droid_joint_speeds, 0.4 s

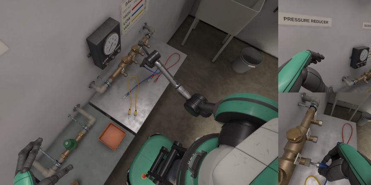R joints 19 13 9 90 -9 -92 95, 518 -406 136, 40 24 -89, -14 -94 -32, 2, tips 17 34 125, 16 58 126, 6 45 63, -10 43 56, -22 42 51. L joints 14 54 13 121 89 -59 26, 458 224 488, 21 -73 -65, -91 9 -40, 96, tips 15 12 123, 21 -106 124, 4 -106 125, -13 -107 122, -28 -104 102. Torso joints 408. Base. Camera 273 119 990, 17 -37 -91, -83 -55 7

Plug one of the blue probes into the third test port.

[-0.26, -0.02, -0.02, 0.19, -0.03, 0.35, 0.32, 1.00, -0.005, -0.016, 0.005, -0.002, 0.017, 0.008, 0.000, -0.003, 0.008, 0.001, -0.003, 0.008, 0.001, -0.002, 0.005, 0.00, 0.00, -0.01, 0.00, 0.00, 0.00, 0.00, 0.00, 0.000, 0.000, 0.000, 0.000, 0.000, 0.000, 0.000, 0.000, 0.000, 0.000, 0.000, 0.000, 0.000, 0.000, 0.000, 0.000, 0.000, 0.000, 0.000]
